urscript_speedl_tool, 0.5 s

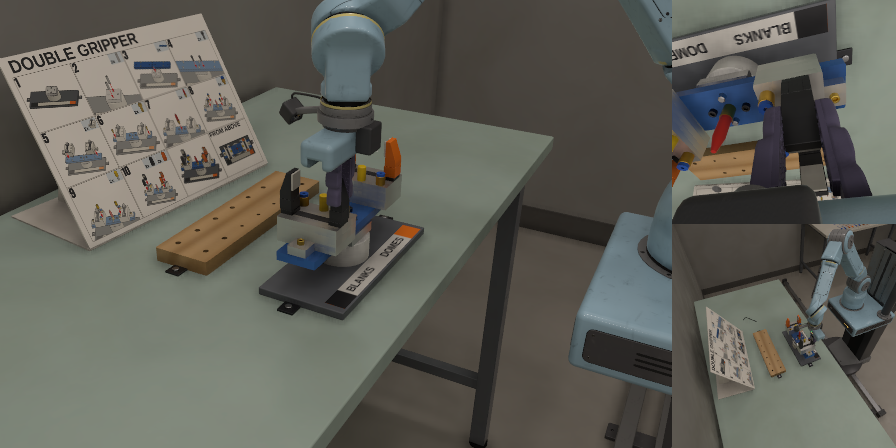R 18 396 879, 0 100 0, -47 0 -88, 21. Base. Camera 549, 1 45 89, 100 -2 0

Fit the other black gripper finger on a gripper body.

speedl(in_tool([0.000, 0.000, 0.001, 0.00, 0.00, 0.00]), a=5)
rq_move(128)
set_base([0.000, 0.000, 0.000])
